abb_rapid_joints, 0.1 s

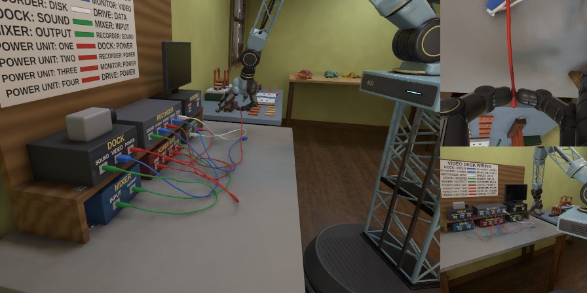R joints 8 45 -26 115 -8 10 -7, 586 -395 123, 5 -39 -92, 98 -16 12, 4, tips 0 -14 159, 30 106 172, 0 13 160, -30 98 175. Torso joints 583. Camera 847 884 421, -12 -93 -35, -99 12 2
MoveAbsJ [8.3,45.5,-26.0,114.9,-7.8,10.0,-7.0], vmax, fine, tool0;
g_MoveTo 3.9;
Set_thumb [0.0,-13.8,158.6];
Set_index [30.3,105.7,171.8];
Set_middle [0.0,13.4,160.3];
Set_ring [-30.3,98.3,174.7];
Set_torso [582.8];

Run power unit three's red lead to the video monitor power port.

MoveAbsJ [12.0,43.1,-22.0,114.9,-12.1,7.9,-13.3], vmax, fine, tool0;
g_MoveTo 0.0;
Set_thumb [0.0,5.1,144.5];
Set_index [30.3,106.8,171.2];
Set_middle [0.0,-15.7,138.3];
Set_ring [-30.3,94.3,176.7];
